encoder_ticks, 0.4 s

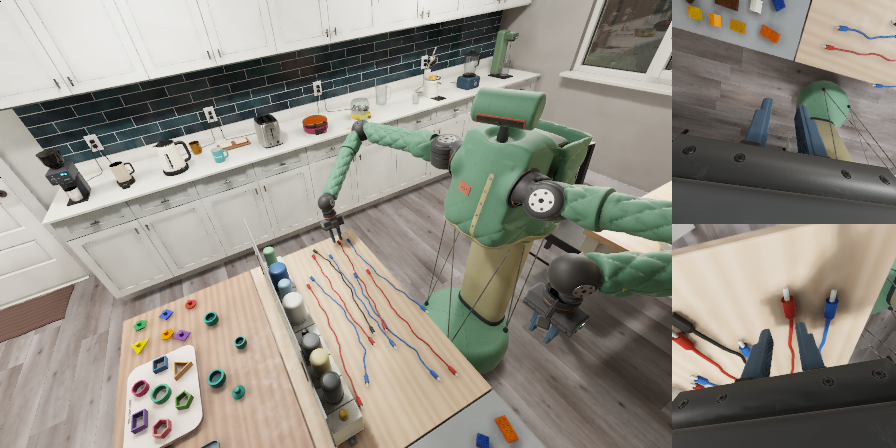R joints 84 80 -110 116 -84 57 -62, 579 -440 47, -1 35 -94, -100 -2 0, 28. L joints 25 107 -15 129 108 -88 33, 482 518 400, -1 0 -100, 0 -100 0, 28. Torso joints 696. Base. Camera 1055 684 1120, -31 -72 -62, -88 47 -10
3009,2961,799,3368,1097,2693,1345,28,2330,3264,1874,3520,3282,1044,2428,28,696,0,0,2048

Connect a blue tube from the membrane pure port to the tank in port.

3063,2839,793,3350,978,2803,1483,28,2332,3265,1871,3521,3282,1046,2428,28,697,0,0,2048
